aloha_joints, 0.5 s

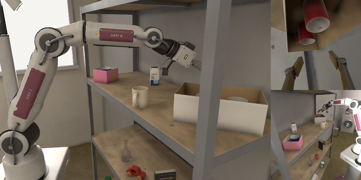R joints 1 20 75 2 26 -2, 766 -15 1285, 86 -1 -51, 1 100 0, 80. Camera 398 -757 1460, 9 95 -29, 100 -10 -1
[0.025, 0.346, 1.302, 0.027, 0.454, -0.028, 0.56]

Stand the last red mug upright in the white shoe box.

[0.025, 0.235, 1.437, 0.028, 0.437, -0.030, 0.56]
